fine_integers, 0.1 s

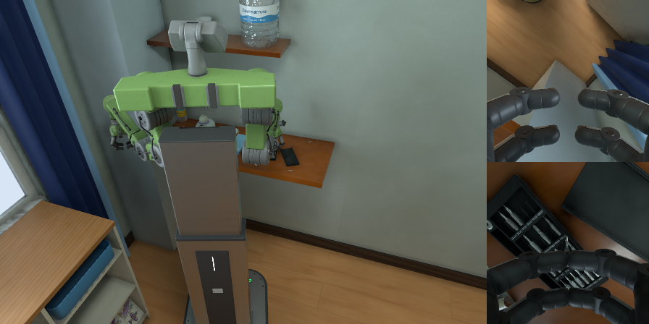R 490 -271 964, -1 -1 -100, -72 -70 1, 0, tips 18 -7 130, 18 7 130, -18 6 130, -18 -6 130. L 368 484 1069, 1 0 -100, -34 94 0, 14, tips 18 15 131, 18 -14 130, -18 -14 130, -18 15 130. Base. Camera -1094 -211 2093, 79 5 -61, 3 -100 -4
49048,-27139,96361,28844,-12202,-59,0,1842,-685,12993,1842,728,13002,-1842,605,12969,-1842,-568,12962,36799,48414,106948,-5388,30880,-28,1390,1842,1542,13070,1842,-1448,13019,-1842,-1449,13020,-1842,1452,13020,0,0,0

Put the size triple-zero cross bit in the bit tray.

50363,-25232,95507,30796,-6086,-23,0,1842,-307,12775,1842,35,12595,-1842,-77,12579,-1842,111,12573,36795,48416,106947,-5388,30881,-40,1404,1842,1573,12999,1842,-1473,13033,-1842,-1473,13033,-1842,1475,13033,7,-9,-1
